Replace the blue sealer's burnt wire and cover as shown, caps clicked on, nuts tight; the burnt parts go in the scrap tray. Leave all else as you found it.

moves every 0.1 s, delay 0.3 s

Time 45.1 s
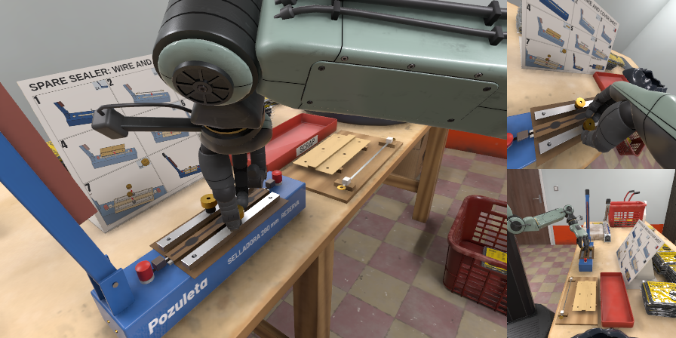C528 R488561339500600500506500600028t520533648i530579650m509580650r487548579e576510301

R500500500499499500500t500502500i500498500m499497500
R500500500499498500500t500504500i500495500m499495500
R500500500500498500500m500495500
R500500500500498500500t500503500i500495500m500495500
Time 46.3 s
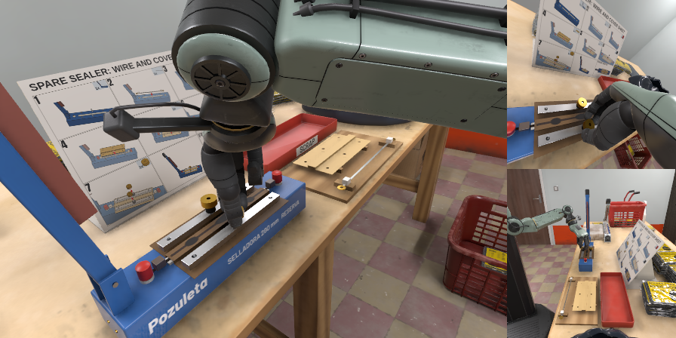C528 R488561339501600500484500599017t520537648i531573650m508573649r487548578e582513302

R500499500500468501500r500501497
R500499500500469501500r500501497
R500499500499470501500
R500499500499471501500r500501497
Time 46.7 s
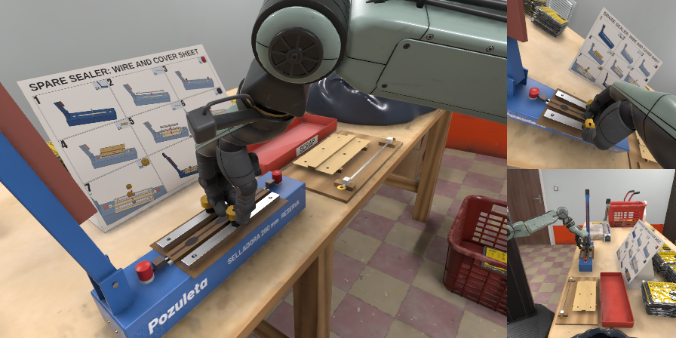C528 R488562339501600500436501577016t521538648i531573650m508573649r487548573e594517303

R500500500500471501500
R500500500500471501500
R500499500499471500500t500513496i498494498r500502499
R499499500499470500500
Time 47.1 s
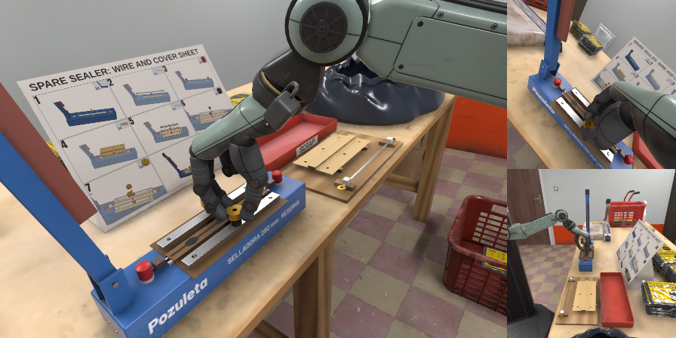C528 R488561339501600499408501540016t520538648i531572650m508572649r487550570e598517305

R499500500500469500500
R500499500500468500500
R500500500499466500500
R499500500499464500500
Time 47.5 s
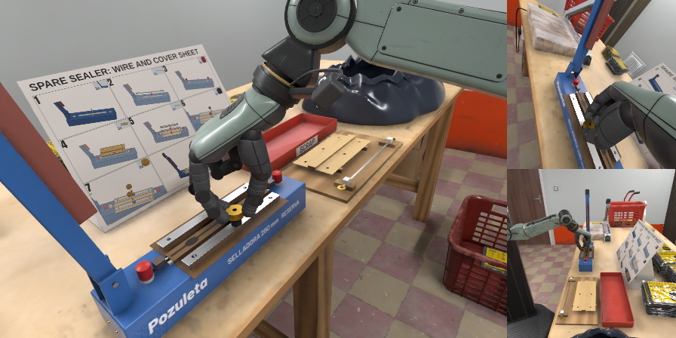C528 R488561339500600500400500496016t520537648i531572649m508572649r487552568e595516309

R499500500500462500500
R499500500500460500500
R499500500499459499500
R499500500500458499500t498514496
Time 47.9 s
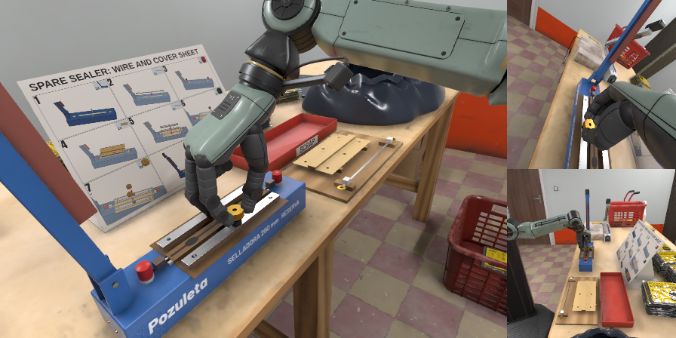C528 R488561339500600500415500447016t521537648i530572649m508572649r487552568e585512317

R499500500500459499500
R499499500500461499500
R499499499500463499500
R499500499500465499500
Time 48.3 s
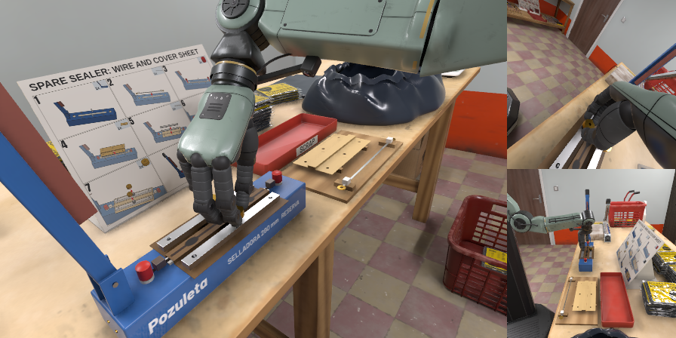C528 R488561339499600500462500407016t521538648i530573650m508572649r487552568e569502327

R500499499500472499500
R500499499501485500500
hold
hold
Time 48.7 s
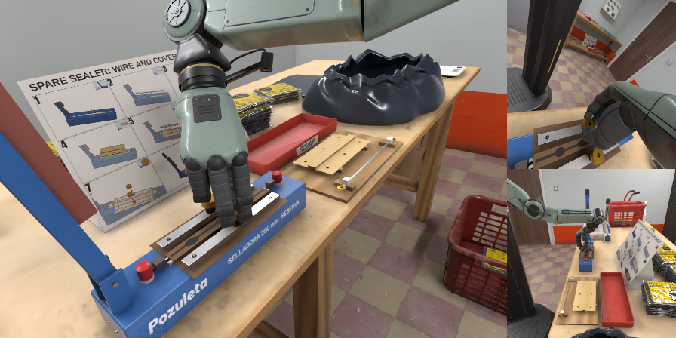C528 R488561339500600499518499402015t521538648i531573650m508572649r487552568e552487332

hold
R499500499501501499500t498508498i500496499m500497499
R499500499501504499500t500501500i500499500m500499500
R500500499500515500500t500499500i500501500m500501500
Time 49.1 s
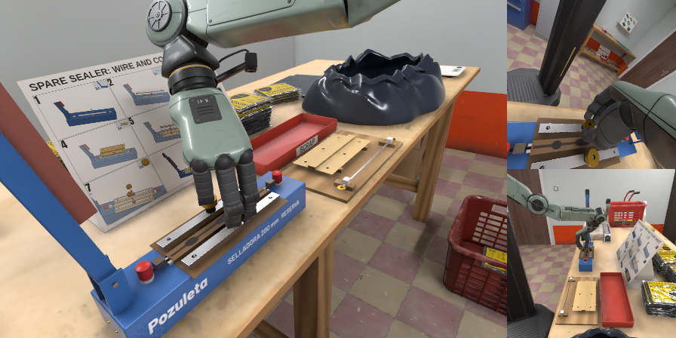C528 R488561339499600499531499405016t521538648i531573650m508572649r487552568e549484332

R500500500500527500500
R500500500501535499500t500500499i499501500m500501500
R501501500500538499500t500500499i499501500m500502500
R502501500500540500500t500498500i500503500m500503500
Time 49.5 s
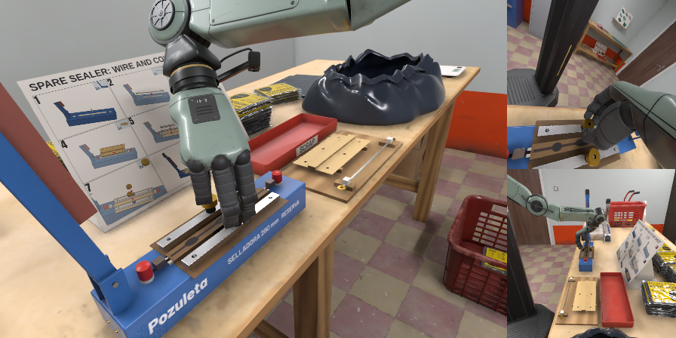C528 R488561339500600499521499402018t521536648i531574650m508573650r487552568e552486332

R502501500500542500500t501498500
R502501499500542500500
R501501499501542500500t500499500m500503500r500499503
R501501500501541500500t499500500i500501500m500503500r500498506
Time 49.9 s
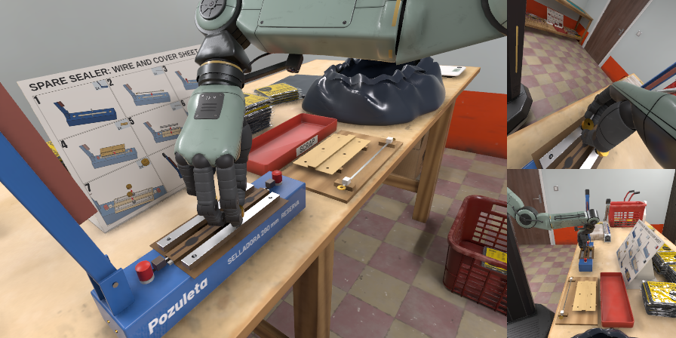C528 R487561339501600499466500406022t520534648i530576650m508575649r487552568e567500328

R501501500500539501500r500499506
R501501500501537500500r500498506
R501501500501535500500r500498505
R501501500501533500500t500500501r500498504
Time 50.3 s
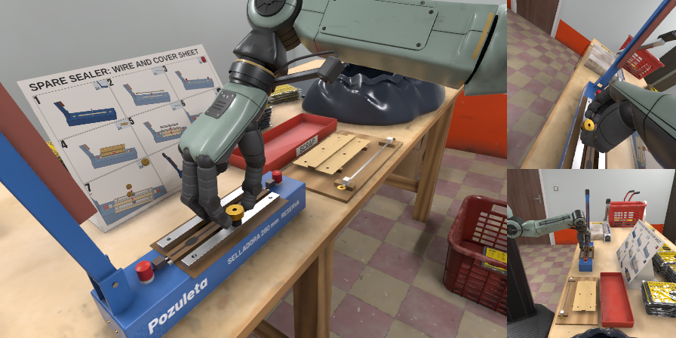C528 R488561339501600499417500444027t520533648i531578650m508578649r487551571e584511318

R501501499501531500500r500500503
R501500499501530500500r500500502
R500500500501530500500
R500501500501530500500
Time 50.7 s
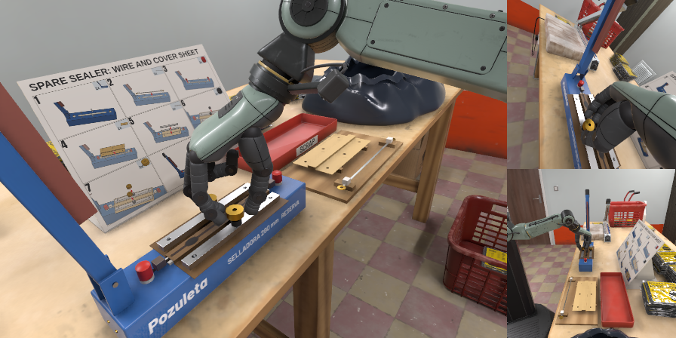C528 R488561339501600499400501495027t520533648i531579650m508579649r487548578e594516310

R500500500501529500500
R501501500501529500500m500501500
R501501500501530499500
R500500500501531499500
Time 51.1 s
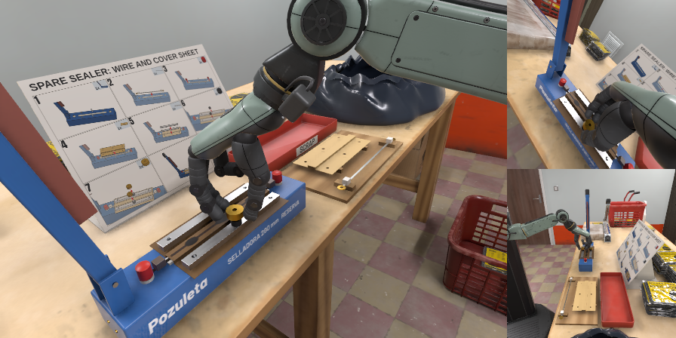C528 R488561339500600499408501539027t520533649i531579650m508579649r487548580e598517305

R499499500501532499500
R500500500501534499500
R500500499501537499500
R500500499500537499500
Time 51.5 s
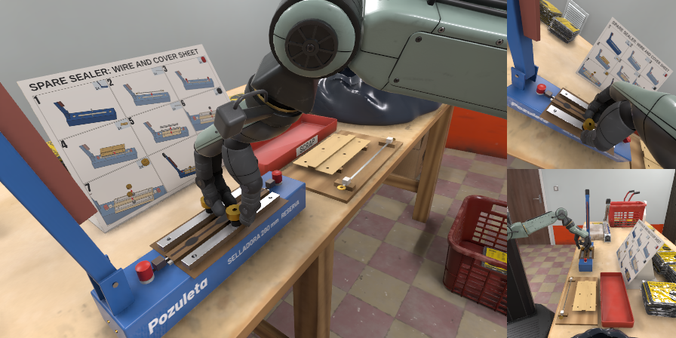C528 R488561339500600499435501576028t520533649i531579650m508580650r487548580e595517303

R500500500500535499500
R500500500501528499500
R500499500501515498500
hold
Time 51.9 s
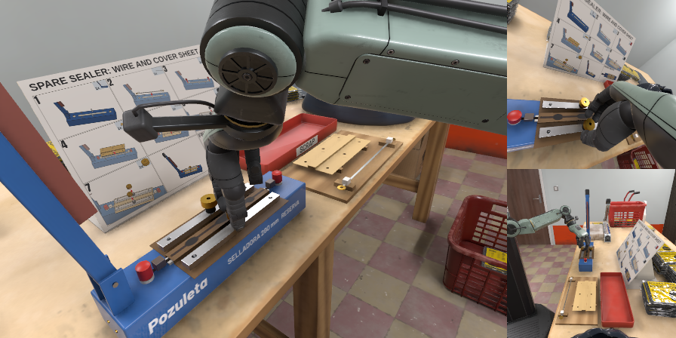C528 R488561339499600499484501599028t520533649i531579650m508580650r487548580e583513302

hold
R500500500
Rt500504500i500497500m500498500
R500500500500499501500t500506500i500495500m500496500
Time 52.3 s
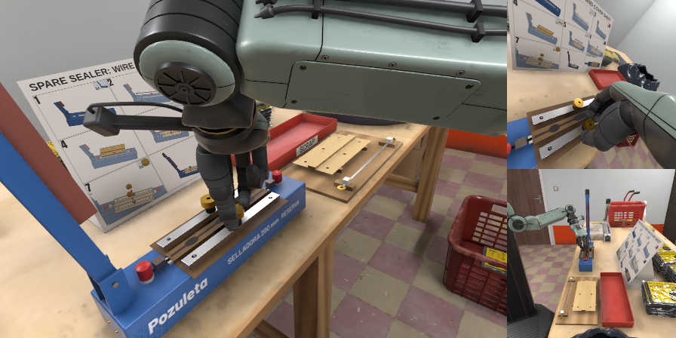C528 R488561339500600500510500599028t520533649i531579650m508580650r487548580e575510301

R500500500500498501500i500495500m500496500
R500500500500498500500t499501500i500494500m500496501
R501500500500498500500i500499499m500496500
R501500500500497500500i500500499m500495500
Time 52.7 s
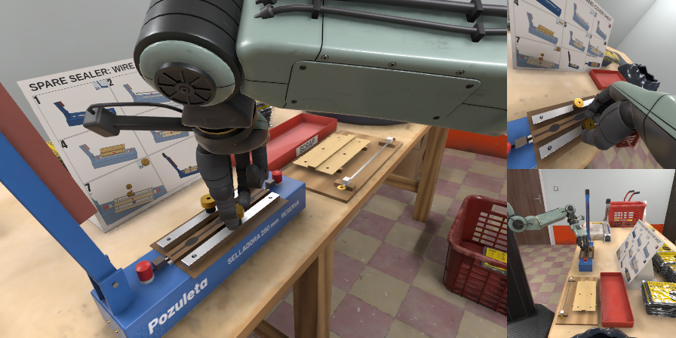C528 R488561339500600500509500600023t520536649i531576650m508578650r487548580e575510301

R500500500500493500500t500507498i499496499m500498499
R500500500500481500500t501512497i499493499m500497498r500500497
R501500500500470500500t501512497i499493499r500500496
R501500500500466500500t501513497i499493498m500496498
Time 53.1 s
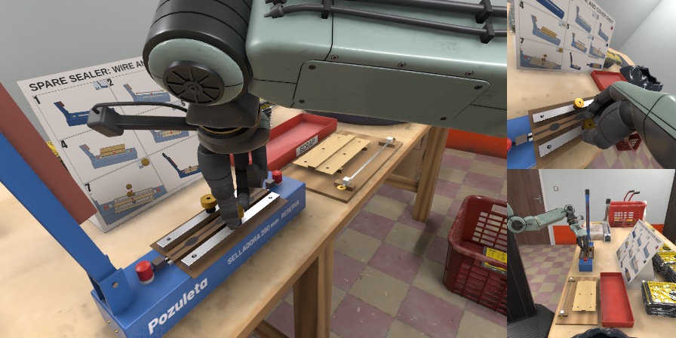C528 R488561339500600500506500600020t520535649i531575650m508574650r487548580e576510301

R500500501500465501500t500514496i499492498m500495498r500500497
R500500501499465501500t500515496r500500497
R500500500499467501500t500517495i498491497m499494498r500500497
R500500501500468501500r500501497
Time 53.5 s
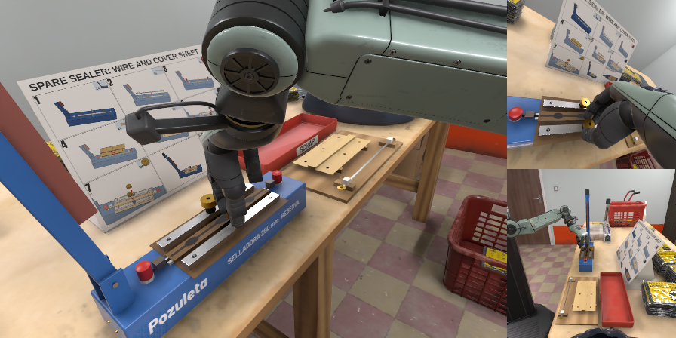C528 R488561339501600500467500594017t520538649i531573650m508574650r487548576e586514302

R500499501500469501500r500501497
R500499501500471501500t500516495m500495498r500501497
R499500501500471501500
R499500501499471501500r500501498
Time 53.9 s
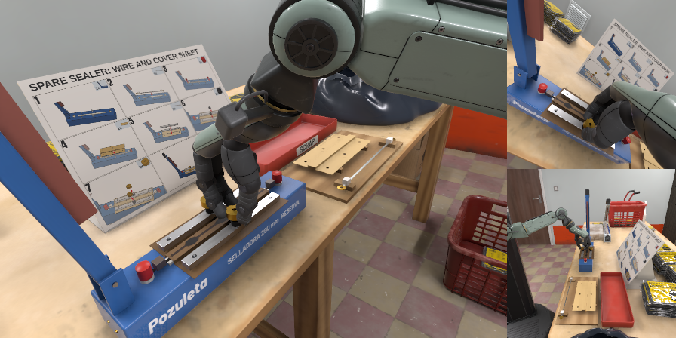C528 R488561339501600500425501566015t520538649i531572650m507573649r487549572e596517303

R499499501499471500500
R499499501500471500500
R499500501500469500500t499516495r499501499
R499500501499468500500
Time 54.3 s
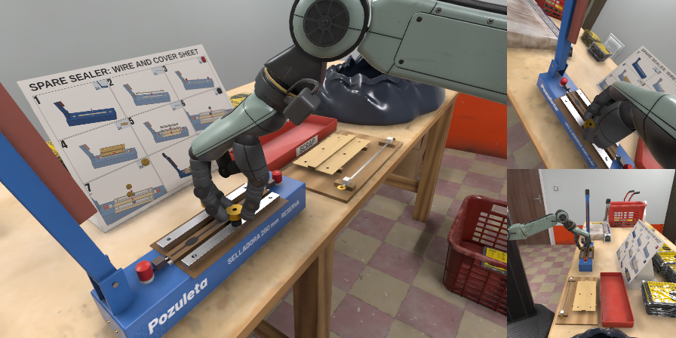C528 R488561339500600500404500527015t521538649i531572650m507573649r487550569e598517306

R499499501499467500500
R498500501499465500500
R498500500499464500500
R498499500499461500500
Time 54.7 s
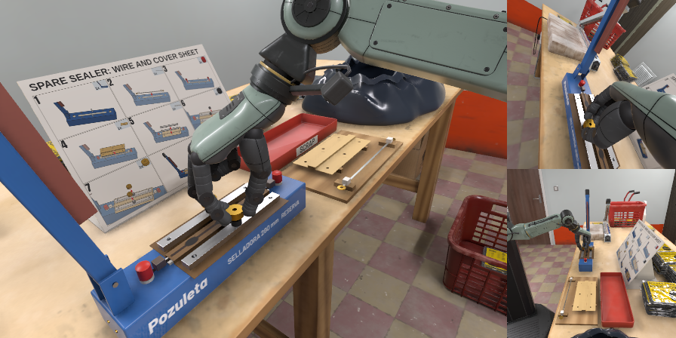C528 R488561339500600500402500481015t521538649i531572650m507573649r486551568e593516311

R498499500499459499500
R498500500499458499500
R498500500500457500500
R498499500500458500500
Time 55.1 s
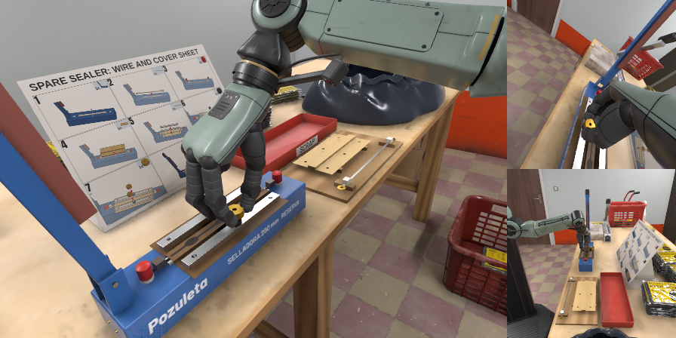C528 R488561339499600500427500432015t521538649i531572650m507572649r486551568e581510320

R498499499500461499500
R498499499500463499500t497515495
R498499499500466499500
R499499498500477499500
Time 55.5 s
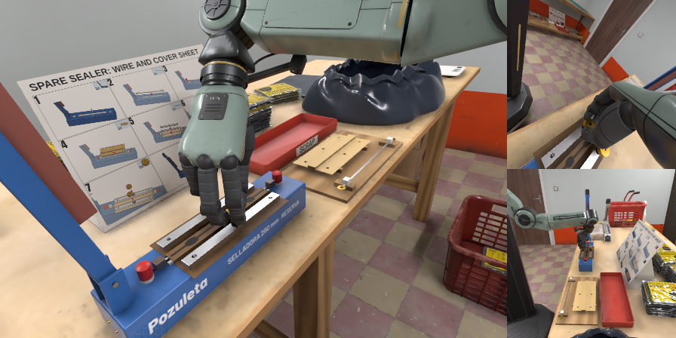C528 R488561339499600500482500402015t521538649i531573650m507572649r486551568e564498329

R499499498500490499500
hold
hold
R499499499500501500500t498510497i499494498m500497499
